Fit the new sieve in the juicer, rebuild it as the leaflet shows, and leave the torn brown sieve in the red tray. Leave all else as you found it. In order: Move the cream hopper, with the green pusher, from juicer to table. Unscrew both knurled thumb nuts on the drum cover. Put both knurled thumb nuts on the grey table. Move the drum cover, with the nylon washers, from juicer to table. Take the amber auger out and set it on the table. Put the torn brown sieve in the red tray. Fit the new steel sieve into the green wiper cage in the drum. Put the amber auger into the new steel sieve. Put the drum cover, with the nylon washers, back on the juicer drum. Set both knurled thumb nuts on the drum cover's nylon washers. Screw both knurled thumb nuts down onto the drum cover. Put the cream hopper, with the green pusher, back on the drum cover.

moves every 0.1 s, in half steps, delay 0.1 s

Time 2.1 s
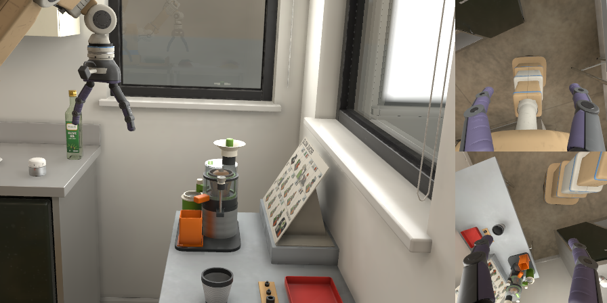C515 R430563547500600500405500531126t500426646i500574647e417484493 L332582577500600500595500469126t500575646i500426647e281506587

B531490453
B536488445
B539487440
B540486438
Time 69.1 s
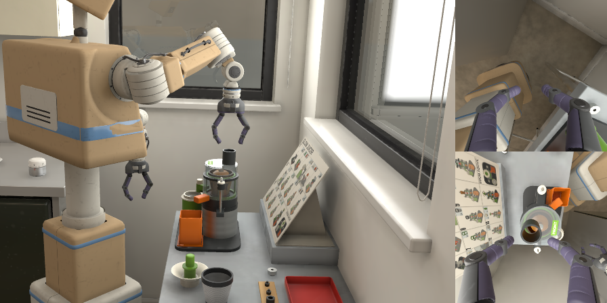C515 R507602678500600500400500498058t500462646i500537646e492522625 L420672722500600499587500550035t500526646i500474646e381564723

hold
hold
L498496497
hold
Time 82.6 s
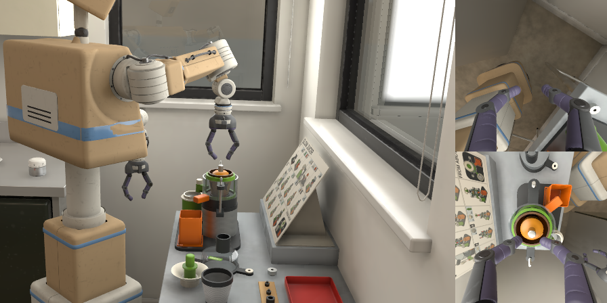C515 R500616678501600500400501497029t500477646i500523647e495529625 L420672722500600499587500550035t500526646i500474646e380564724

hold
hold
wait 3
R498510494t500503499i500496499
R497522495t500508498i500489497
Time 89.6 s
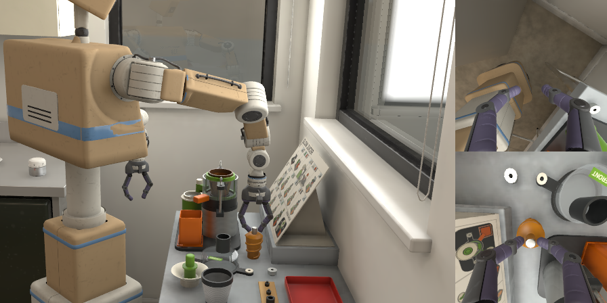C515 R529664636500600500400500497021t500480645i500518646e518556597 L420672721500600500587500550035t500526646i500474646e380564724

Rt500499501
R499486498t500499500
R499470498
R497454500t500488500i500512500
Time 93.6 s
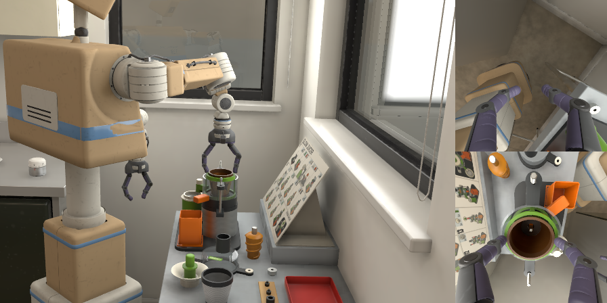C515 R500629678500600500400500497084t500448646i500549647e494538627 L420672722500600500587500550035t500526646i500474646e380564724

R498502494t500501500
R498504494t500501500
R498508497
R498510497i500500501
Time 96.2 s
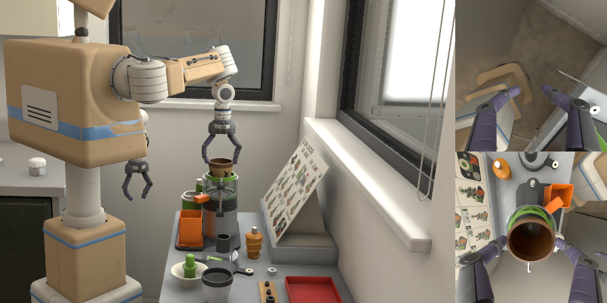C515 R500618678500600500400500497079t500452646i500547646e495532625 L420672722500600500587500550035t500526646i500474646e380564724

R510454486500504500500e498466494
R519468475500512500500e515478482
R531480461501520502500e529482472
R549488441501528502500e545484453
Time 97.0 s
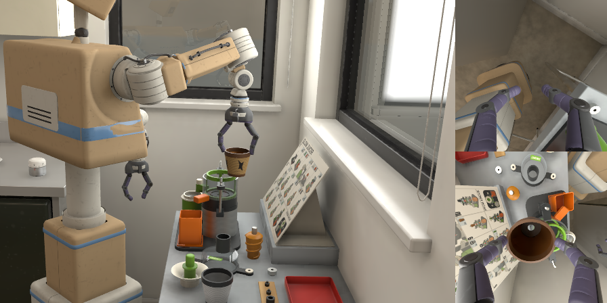C515 R516607661500600501403500525079t500452646i500547646e510520608 L420672722500600500587500550035t500526646i500474646e380564724

R562518408500532500500
R556522409500528500500
R555528408502528499500e530518425
R552532407502528499500e524520427
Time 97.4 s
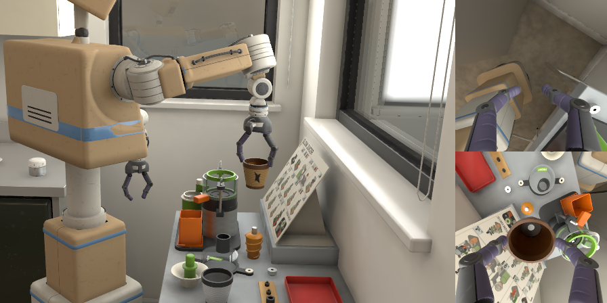C515 R531612639501600502413500549079t500452646i500547646e522524585 L420672721500600500587500550035t500526646i500474646e380564724

R549534409500528500500e518520431
R548538408499528498500e514530434
R546540409500528497500
R541544408500528497500
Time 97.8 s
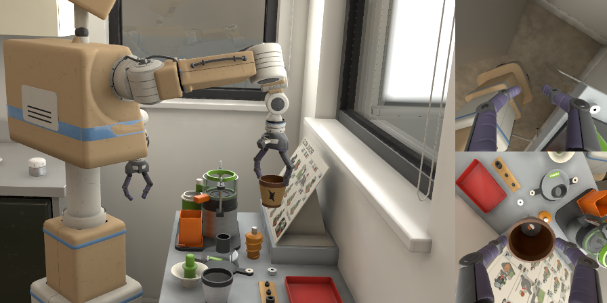C515 R541619622502600503423500564079t500452646i500547646e525528573 L420672721500600500587500550035t500526646i500474646e380564724

R538548408500528497500
R536550411500528497500
R534552413502528499500
R531556412502528499500
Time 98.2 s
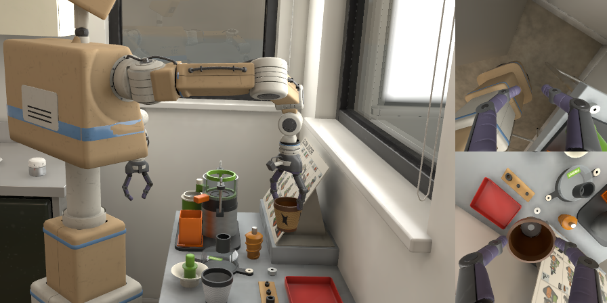C515 R551630602504600503438500579079t500452646i500547646e526535558 L420672721500600500587500550035t500526646i500474646e380564724

R526556416500526497500
R523562415499528498500
R521562419500528497500
R515558428500528497500
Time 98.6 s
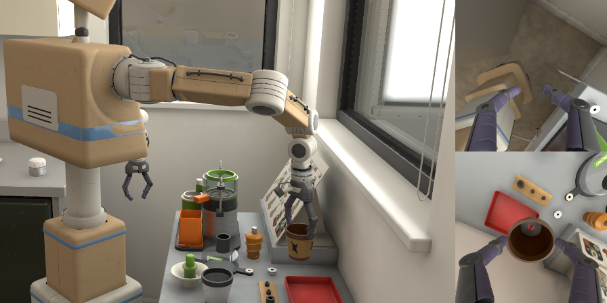C515 R558644584504600502456500590079t500452646i500547646e524543549 L420672721500600500587500550035t500526646i500474646e380564724

R510550444500524497500
R506538464500516497500
R502522482
R497510492
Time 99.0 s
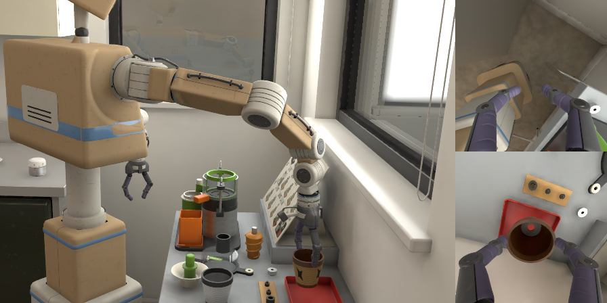C515 R561656571506600502472500596079t500452646i500547646e523549546 L420672721500600500587500550035t500526646i500474646e380564724

hold
hold
hold
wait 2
R495494503
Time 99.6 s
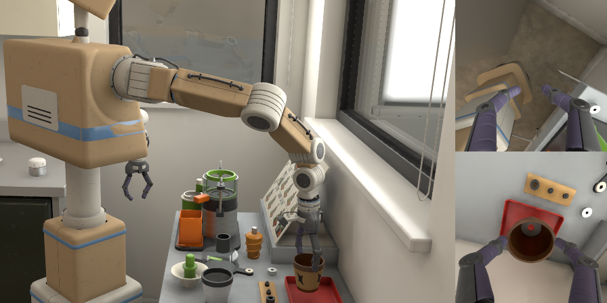C515 R562658570506600502472500596079t500452646i500547646e523550546 L420672721500600500587500550035t500526646i500474646e380564724

R495494506
hold
hold
hold
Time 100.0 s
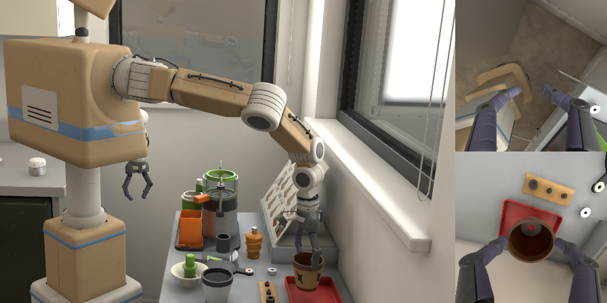C515 R561657571506600502472500596079t500452646i500547646e523550546 L420672721500600500587500550035t500526646i500474646e380564724

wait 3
R496504498
R493516497
R494526499
R496528501
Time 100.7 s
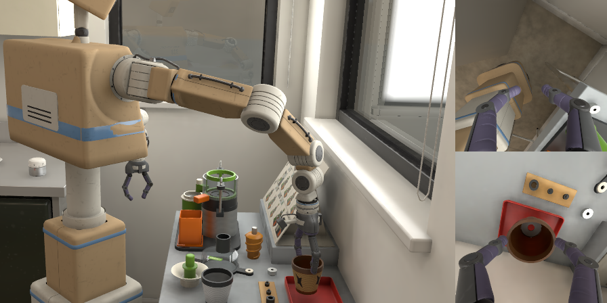C515 R561660571506600502472500596079t500452646i500547646e523551547 L420672721500600500587500550035t500526646i500474646e380564724

R497522500
R497516500
R497510500
R496504498
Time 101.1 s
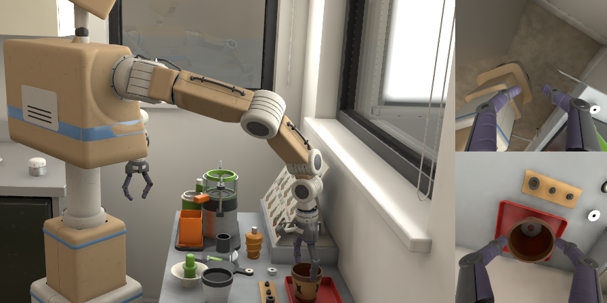C515 R561666571506600502472500596079t500452646i500547646e523555550 L420672721500600500587500550035t500526646i500474646e380564724

R498500501
hold
R500498503
R501496502
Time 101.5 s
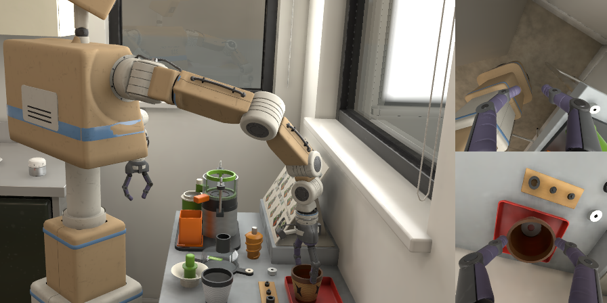C515 R561667571506600502472500596079t500452646i500547646e523556551 L420672721500600500587500550035t500526646i500474646e380564724

R500496500
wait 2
R497496500
hold
Rt500511500i500484499
Rt500501500i500500501
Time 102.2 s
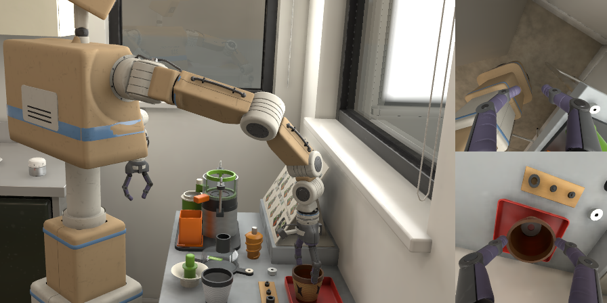C515 R562667571506600502472500596079t500452646i500547646e523556551 L420672721500600500587500550035t500526646i500474646e380564724

Rt500498500i500502500
Rt500496500i500504500
Rt500492500i500507500
Rt500494500i500506500
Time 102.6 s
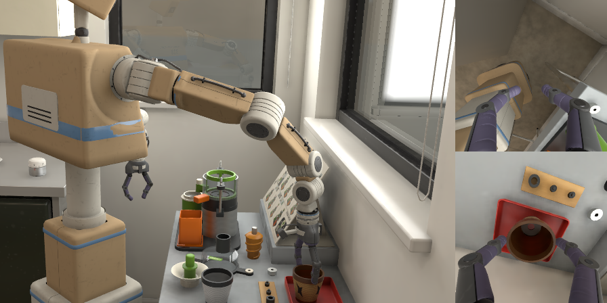C515 R562667571506600502472500596084t500449646i500550646e523556551 L420672721500600500587500550035t500526646i500474646e380564724

Rt500497500i500503500
Rt500501500
Rt500501500
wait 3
R497486500t500499500i500501500
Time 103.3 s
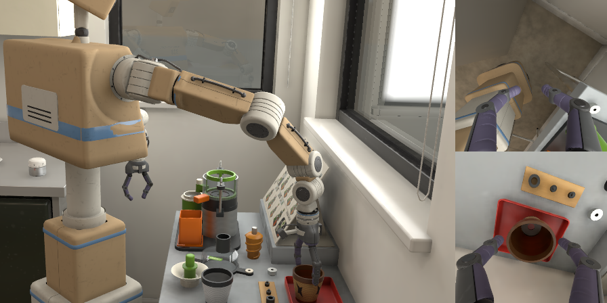C515 R562667571506600502472500596094t500444646i500555646e523556551 L420672721500600500587500550035t500526646i500474646e380564724

R497470500
R483460500500496500500t500499500
R459460497498486501500
R432468494500478503500
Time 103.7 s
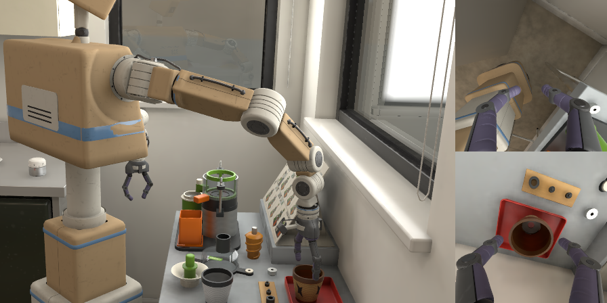C515 R561662571506600502471500596096t500444646i500556647e523553548 L420672721500600500587500550035t500526646i500474646e380564724

R408476491500472503500
R394484489498470504500
R388488490498470504500
R389492492501470504500
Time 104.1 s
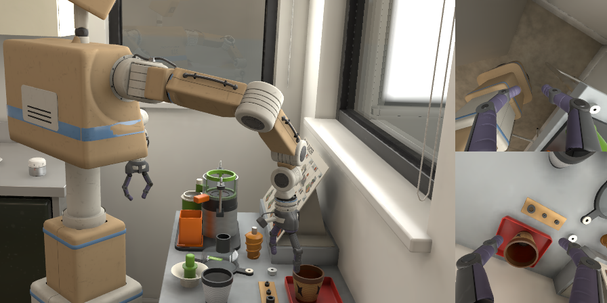C515 R540657569504600502451501587096t500443646i500556647e518547533 L420672721500600500587500550035t500526646i500474646e380564724

R388496490499470506500
R387500489498470504500
R390504489498470504500
R398508491500470503500
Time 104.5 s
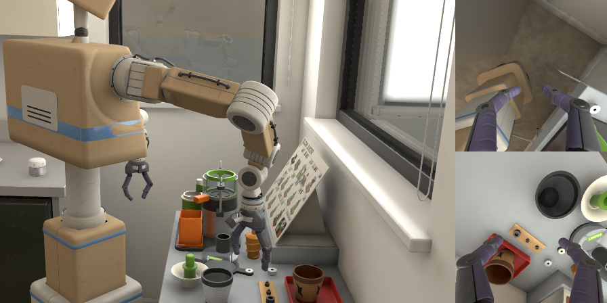C515 R519657567502600501435500576096t500443646i500556647e515547528 L420672721500600500587500550035t500526646i500474646e380564724

R412512493500472503500
R437516493498478501500
R463516496498488501500
R482510498
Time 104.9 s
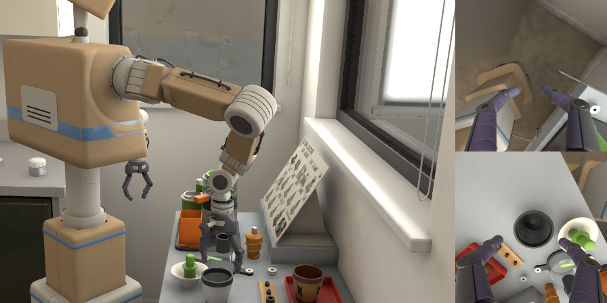C515 R500661565501600500420501560096t500443646i500556647e515550529 L420672721500600500587500550035t500526646i500474646e381564724

hold
hold
R499498498500498500500
hold
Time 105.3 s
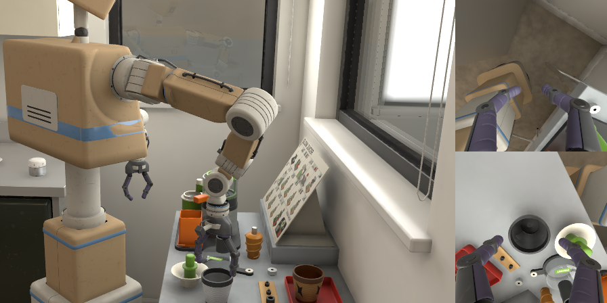C515 R499662565500600500420500560096t500443646i500556647e515551529 L420672721500600500587500550035t500526646i500474646e380564724

hold
hold
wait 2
R500506500t500501500i500499500
R503516500
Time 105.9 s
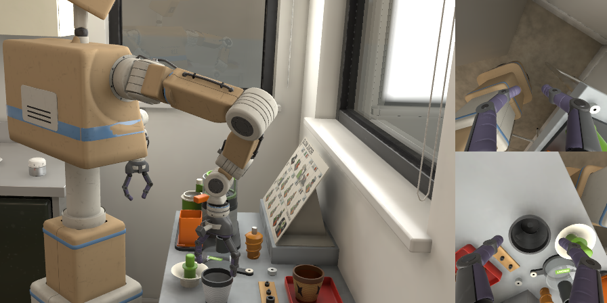C515 R500662565500600500419500559096t500443646i500556647e515551529 L420672721500600500587500550035t500526646i500474646e380564724

R502520499
R500520500
R499514498e501512504
R497510500e498512501
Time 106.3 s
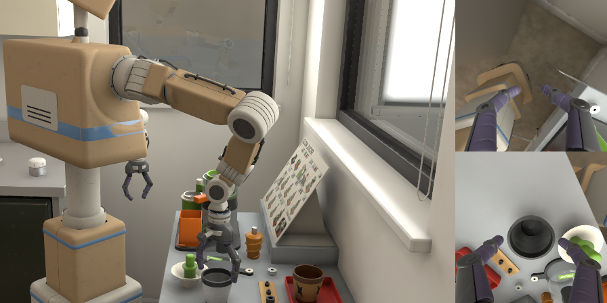C515 R500667565500600500419500559095t500444646i500555646e516553532 L420672721500600500587500550035t500526646i500474646e380564724

hold
hold
hold
Rt500511500i500488500
R497498500
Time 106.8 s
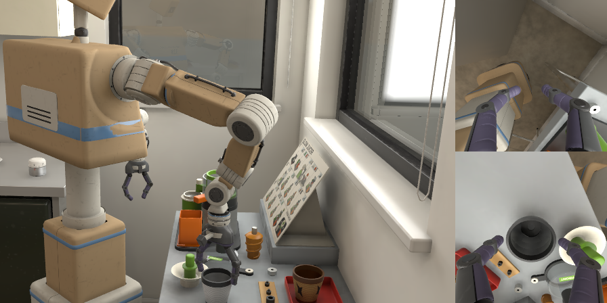C515 R500668565500600500419500559094t500445646i500555646e516555532 L420672721500600500587500550035t500526646i500474646e380564724

Rt500509500i500489500
Rt500498500i500495500
Rt500504501i500487500
Rt500510500i500480499
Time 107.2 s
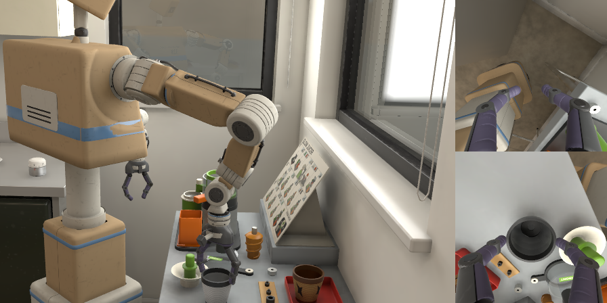C515 R500668565500600500419500559083t500449646i500549646e516555532 L420672721500600500587500550035t500526646i500474646e380564724

Rt500513500i500481499
Rt500517499i500478498
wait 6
R497492500
R497486500
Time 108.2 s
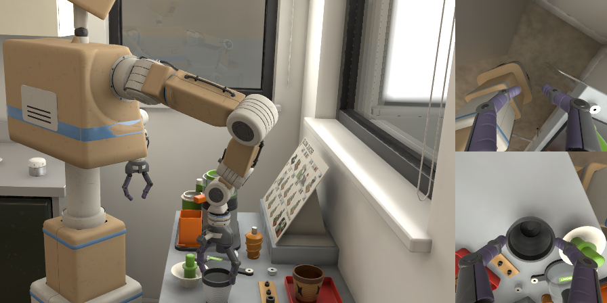C515 R500668565500600500419500559081t500450646i500547647e516554532 L420672721500600500587500550035t500526646i500474646e380564724

R497478500
R497470500
R498460501
R500456507
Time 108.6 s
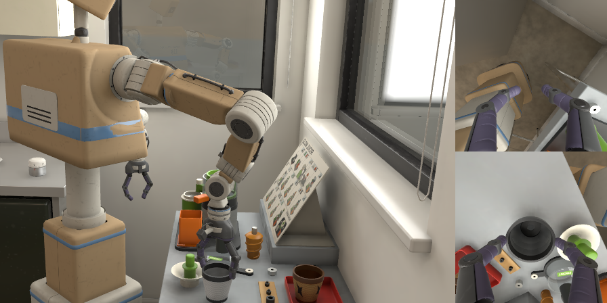C515 R500663565500600500419500559081t500450646i500547647e515552529 L420672721500600500587500550035t500526646i500474646e380564724

R503448522500498500500
R507438541500494500500
R509430557500490500500
R512422570500488500500
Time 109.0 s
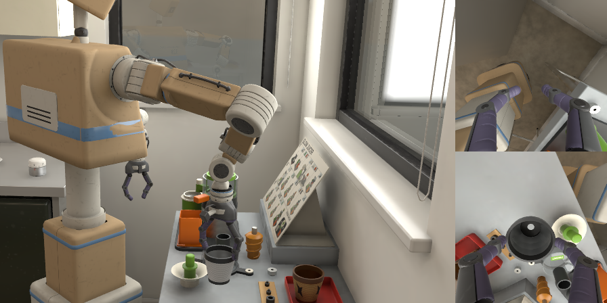C515 R502651571500600500418500557081t500450646i500547647e515549528 L420672721500600500587500550035t500526646i500474646e380564724

R512420577500488500500
R512420580497490500500
R509424579497490500500e535466585
R509426582500488500500e528444588 Le502500499
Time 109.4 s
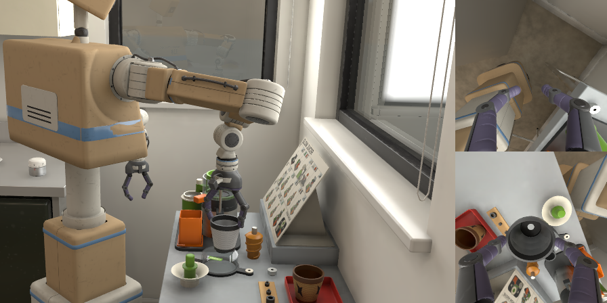C515 R505635587500600500413500550080t500450646i500547647e521546540 L420672721500600500587500550035t500526646i500474646e380564724

R508426585500488500500e520428588
R508428587500488500500e510420588
R506434586500488500500e498424587
R506434591500488500500e489424588
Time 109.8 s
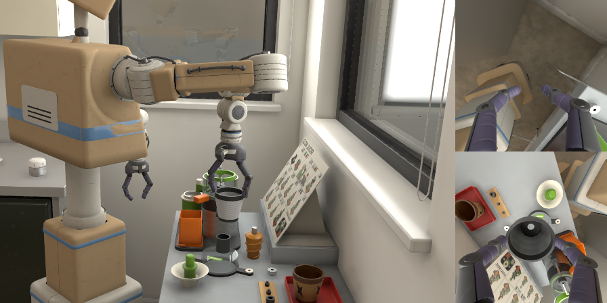C515 R507620606500600500409500542080t500450646i500547647e525532559 L420672721500600500587500550035t500526646i500474646e380564724

R504438593500488500500e484438585
R503440595500486500500e480454583
R500446598502486499500e475466583
R497452597502486499500
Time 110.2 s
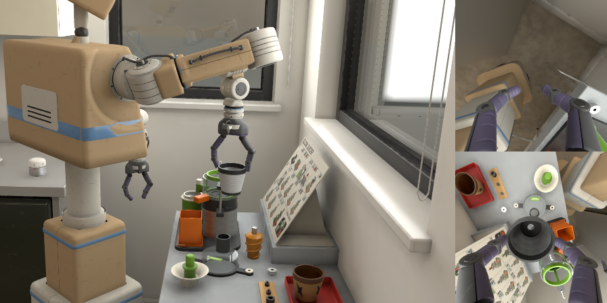C515 R508606629501600500405501531080t500450646i500547647e521516581 L420672721500600500587500550035t500526646i500474646e380564724

R495458601502484499500
R492466603502484499500
R489478603502482499500
R485488604502480499500
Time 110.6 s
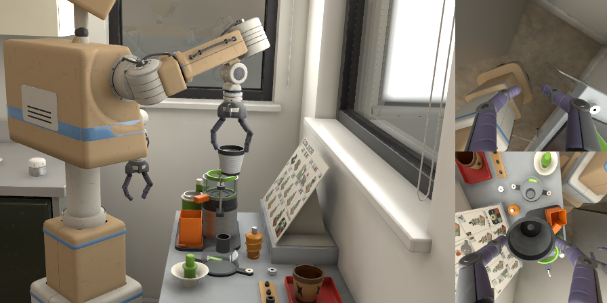C515 R507599649501600500402501521080t500450646i500547647e514513595 L420672721500600500587500550035t500526646i500474646e380564724

R479506603502480499500
R475522596502478499500
R473540580502478499500
R475550559503482498500
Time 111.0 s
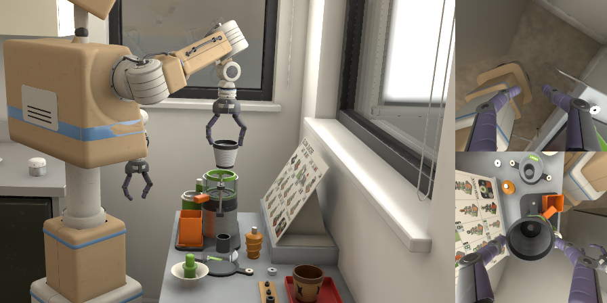C515 R503602671500600500400500505080t500450646i500547647e501516616 L420672722500600500587500550035t500526646i500474646e380564724

R484556533503488498500
R492556510
R500550497
R501546494
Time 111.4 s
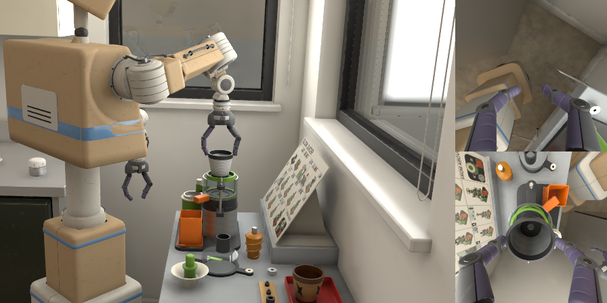C515 R499614678501600500400501498080t500450646i500547647e494525625 L420672722500600500587500550035t500526646i500474646e380564724

R501532494
R499520496
hold
hold
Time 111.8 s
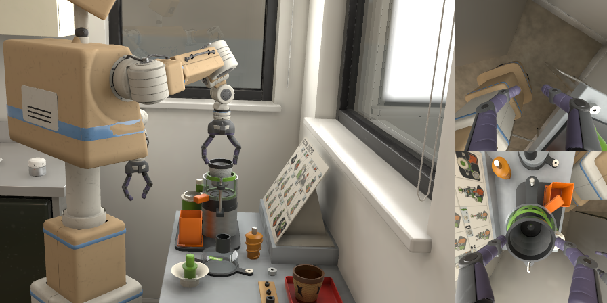C515 R500621678501600501400501498080t500450646i500547647e494530626 L420672722500600500587500550035t500526646i500474646e380564724

hold
hold
hold
R500498493
R500498490
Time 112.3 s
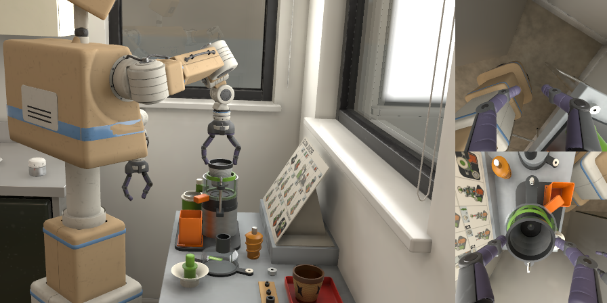C515 R500621678501600501400501498080t500450646i500547647e494530626 L420672722500600500587500550035t500526646i500474646e380564724

hold
hold
hold
R499496496
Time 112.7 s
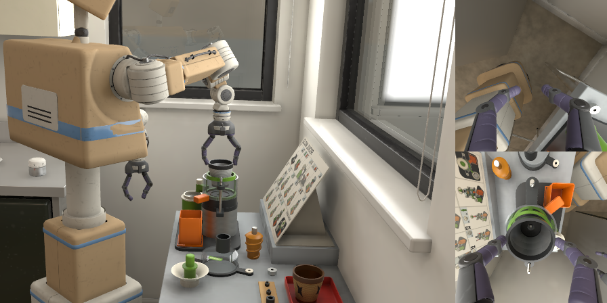C515 R500621677501600501400501498080t500450646i500547647e495530625 L420672722500600500587500550035t500526646i500474646e380564724

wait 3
R499502496500500503500
R500506497
R500508497500500503500
R500508497
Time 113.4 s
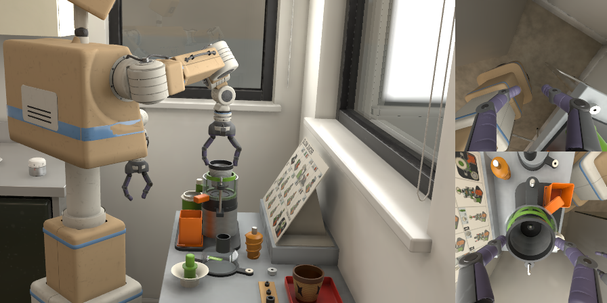C515 R500622678500600501400500498080t500450646i500547647e495531626 L420672722500600500587500550035t500526646i500474646e380564724

R500508497498500501500
R499508496
R498508494
R499508496
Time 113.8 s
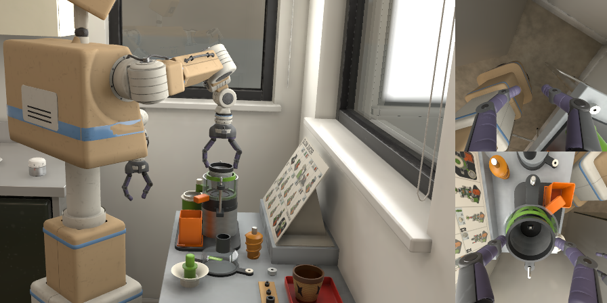C515 R500625678499600499400499498080t500450646i500547647e493533627 L420672722500600500587500550035t500526646i500474646e380564724

R499506496
R499506496
R498506494
R498506494
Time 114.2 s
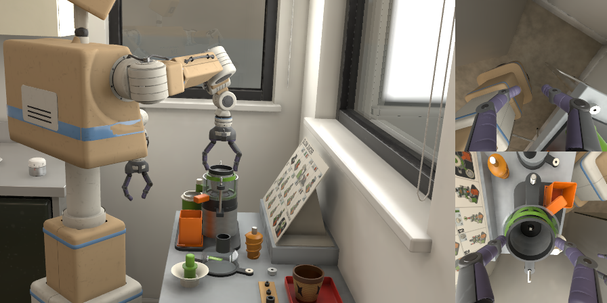C515 R500627678499600499400499498080t500450646i500547647e493535627 L420672722500600500587500550035t500526646i500474646e380564724

R499504496
R499502496
hold
hold
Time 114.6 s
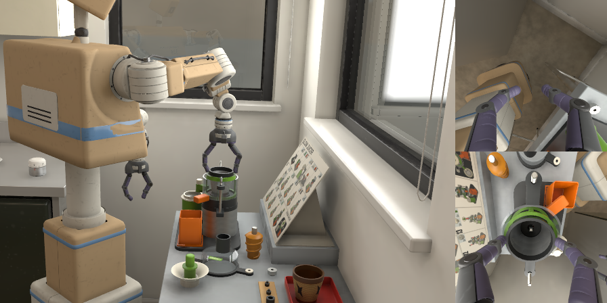C515 R500628678499600500400499498080t500450646i500547647e493536627 L420672722500600499587500550035t500526646i500474646e380564724

hold
hold
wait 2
R498502494
R498504494
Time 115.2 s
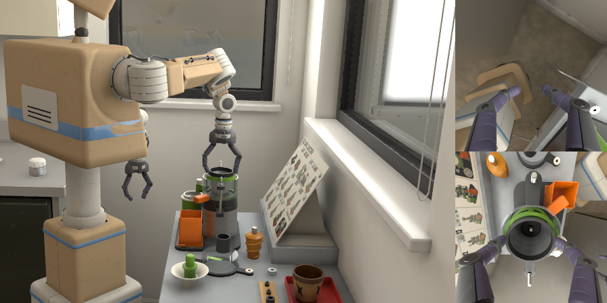C515 R500629678499600500400499498080t500450646i500547647e493536627 L420672722500600499587500550035t500526646i500474646e380564724

R499502496
Rt500512500i500483499
Rt500504500i500494500
Rt500499500i500501500
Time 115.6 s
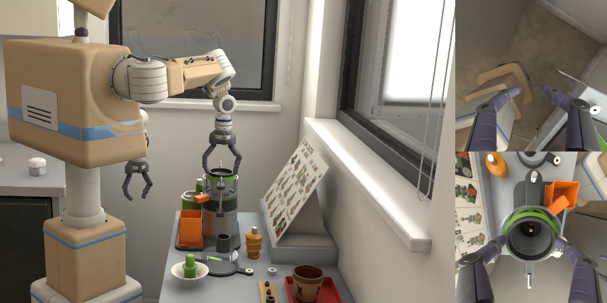C515 R500629678499600500400499498081t500450646i500547647e493537627 L420672722500600500587500550035t500526646i500474646e380564724

Rt500497500i500503500
Rt500497500i500503500
hold
R498498494
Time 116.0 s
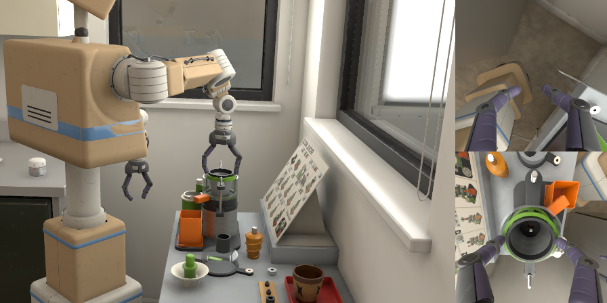C515 R500629678499600500400499498088t500446646i500550647e493537627 L420672722500600499587500550035t500526646i500474646e380564724

Ri500502500
Rt500498500i500504500
R499496496i500504500
R499494496t500499500
R499492496
R498490494
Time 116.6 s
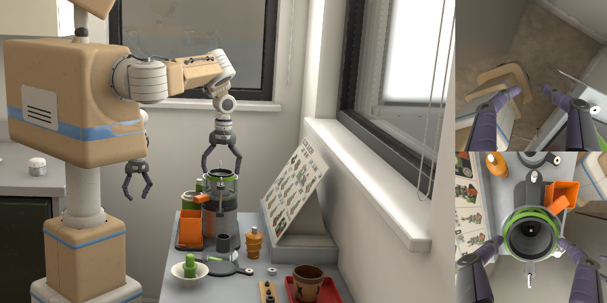C515 R500629678499600500400499498093t500444646i500554647e493536627 L420672722500600499587500550035t500526646i500474646e380564724

hold
hold
hold
R498498497
hold
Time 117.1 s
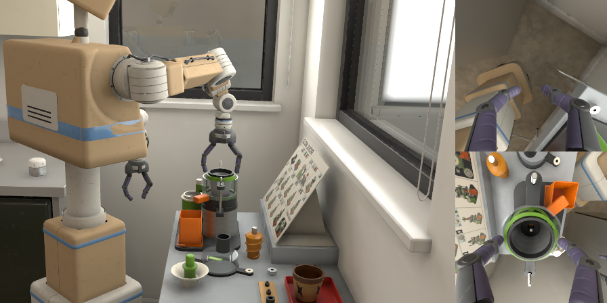C515 R500628678499600500400499498093t500444646i500555647e493536627 L420672722500600500587500550035t500526646i500474646e380564724

hold
hold
R500484493t500501500i500499500
R504470492
R518468485
